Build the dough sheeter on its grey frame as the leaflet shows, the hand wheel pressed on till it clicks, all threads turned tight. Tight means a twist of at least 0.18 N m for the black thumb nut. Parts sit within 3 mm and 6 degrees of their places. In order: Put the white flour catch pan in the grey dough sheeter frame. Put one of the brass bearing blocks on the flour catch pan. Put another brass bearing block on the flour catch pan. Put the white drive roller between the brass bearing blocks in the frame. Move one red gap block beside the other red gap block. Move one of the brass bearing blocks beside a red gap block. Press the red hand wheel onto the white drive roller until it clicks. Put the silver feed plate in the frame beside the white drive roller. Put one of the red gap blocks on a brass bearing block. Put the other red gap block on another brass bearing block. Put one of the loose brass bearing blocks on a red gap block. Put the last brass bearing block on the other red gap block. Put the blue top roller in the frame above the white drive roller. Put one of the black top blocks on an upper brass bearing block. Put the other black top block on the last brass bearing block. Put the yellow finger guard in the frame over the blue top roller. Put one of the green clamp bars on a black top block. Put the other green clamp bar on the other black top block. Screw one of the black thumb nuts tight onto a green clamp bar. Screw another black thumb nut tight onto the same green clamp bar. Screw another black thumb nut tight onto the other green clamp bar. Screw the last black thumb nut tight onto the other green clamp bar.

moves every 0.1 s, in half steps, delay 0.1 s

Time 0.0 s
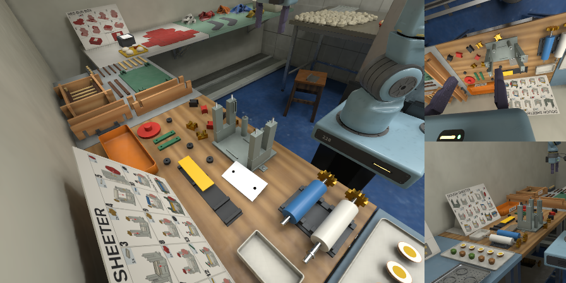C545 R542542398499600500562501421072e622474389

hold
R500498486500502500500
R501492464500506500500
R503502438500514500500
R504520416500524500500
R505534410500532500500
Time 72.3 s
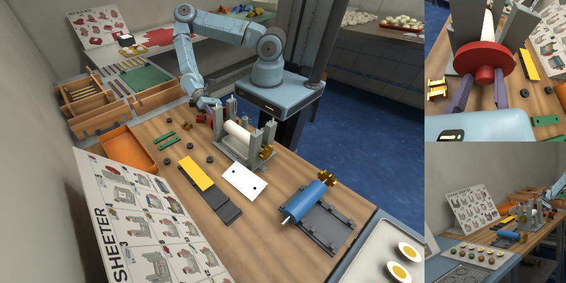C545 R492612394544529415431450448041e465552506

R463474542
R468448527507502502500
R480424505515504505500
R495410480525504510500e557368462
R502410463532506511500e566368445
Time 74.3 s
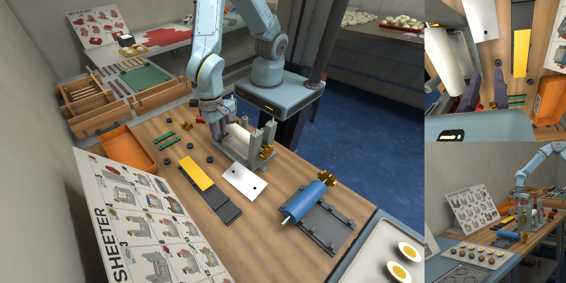C545 R495604353507598480428491431026e507504427

R508590473525506510500
R507572480513504505500
R502546490504502502500
hold
R500504500
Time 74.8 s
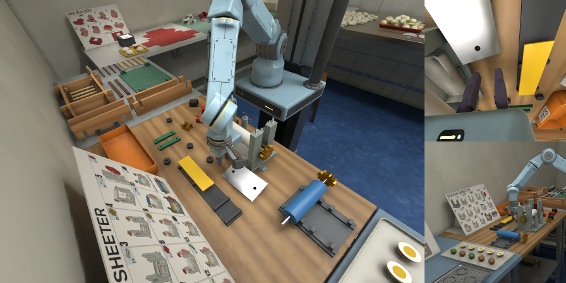C545 R497625347500600499425499433026e512519407

hold
hold
hold
hold
R500520500501500499500
R501540501503498500500
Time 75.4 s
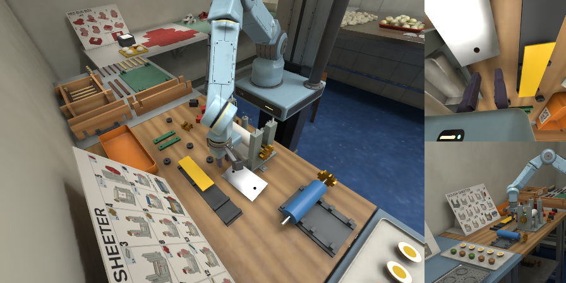C545 R497626347500600498425499433026e512519407

R500542500e488528487
R501528499e488520492
R504518496e498514491
R509512489e505510490
R511504482500496500500e506510489
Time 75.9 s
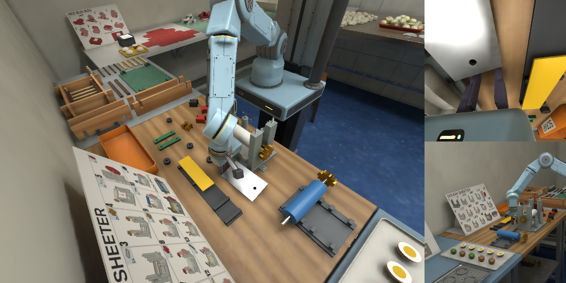C545 R498634346500600500426500433026e510525404

R511502476500494500500e508512488
R513500472500490500500e506514486
R511500471500486500500e505514487
R508500471501484499500e503518486
R507500469499482499500
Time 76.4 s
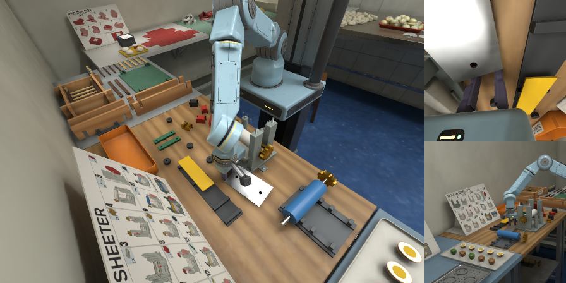C545 R501634338500600500434500425026e512529399

R507500469499478499500
R505500473500478500500
R504500483
R502500493500496500500
hold
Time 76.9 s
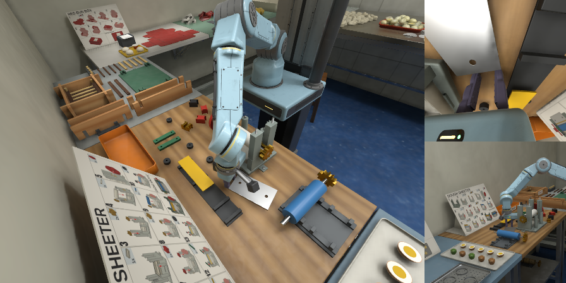C545 R502634333500600500444500417026e512533397

hold
hold
R497486503
R494468503500498500500
R500442500500486500500
R507426496500468500500
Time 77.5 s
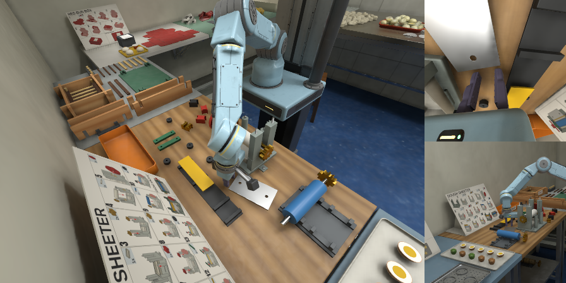C545 R502631333500600500445500416026e512531398

R512426495500448500500
R516436494500432500500
R520444490500424500500
R525446488500424500500e498486513
R527450488501422499500
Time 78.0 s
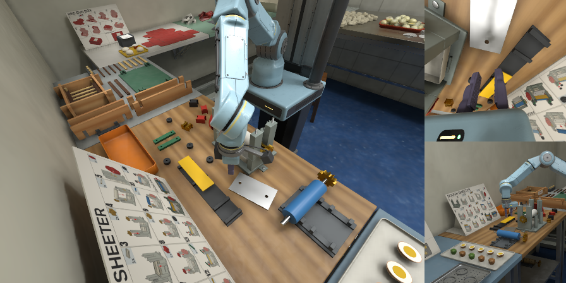C545 R505613331500600500494500400026e514522403

R529456487501424499500
R536458483499424499500
R542462483499424499500
R545468481500424500500
R548474478500422500500
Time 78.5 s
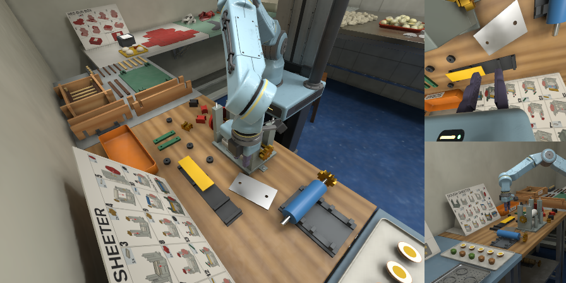C545 R514600328501600500562499422026e515520404

R549484480500424500500
R551494478500422500500e511516482
R551510478500422500500
R545526481499424499500
R542536483499424499500
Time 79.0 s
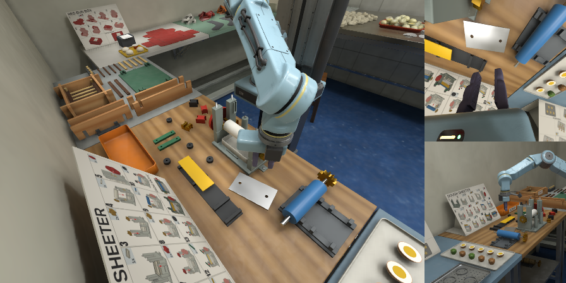C545 R528597322500600500599500484026e519523400

R533546486500424500500
R525552488500424500500
R520554492499424499500
R514562495499424499500e487544482
R510568496500430500500e487548482
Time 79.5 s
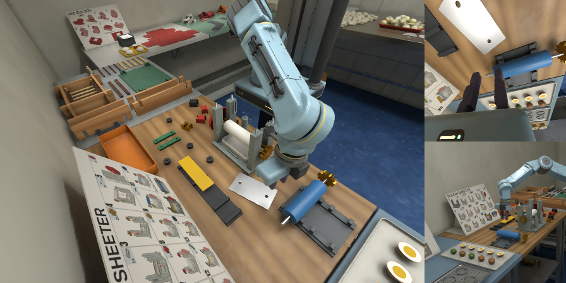C545 R536610318501600500584499555026e520532394

R506570497500450500500
R504556499500476500500
R503532500
R500512500
hold
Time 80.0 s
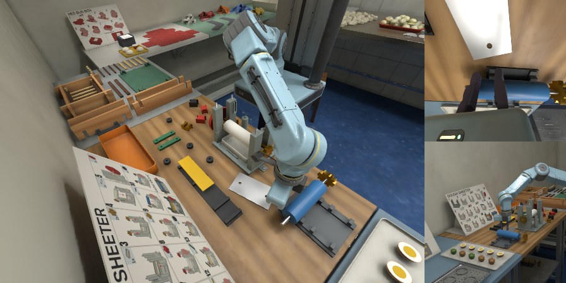C545 R538625317501600501557499582026e519542390

hold
hold
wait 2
R499496499500518500500
R499490496500538500500
R497490494500554500500
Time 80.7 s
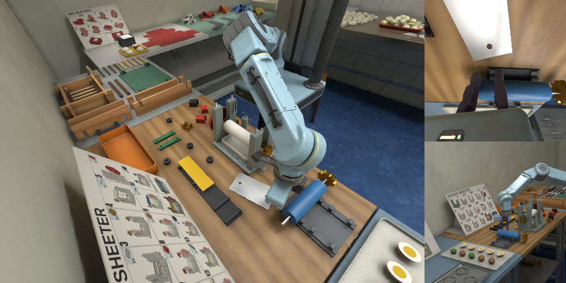C545 R538625317501600500562499579026e519541390

R496494493500566500522
R496496493500574500500
R499498496500574500500e506498497
R500498497500574500500
R497500497500574500500
